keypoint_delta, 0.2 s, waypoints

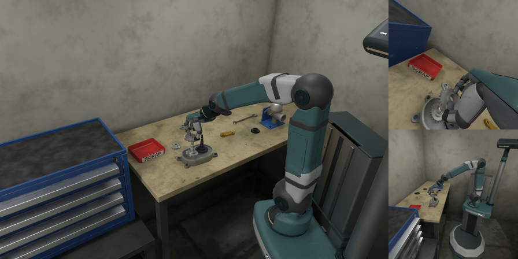R -5 645 1028, -14 99 -4, -50 -3 87, 12, tips 18 28 107, 18 64 108, 6 45 63. Base. Camera 759, 1 51 86, 100 -1 0

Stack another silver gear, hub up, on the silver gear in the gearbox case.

R499524500495501509507501489t502515492i503485492m500500500 B500500500
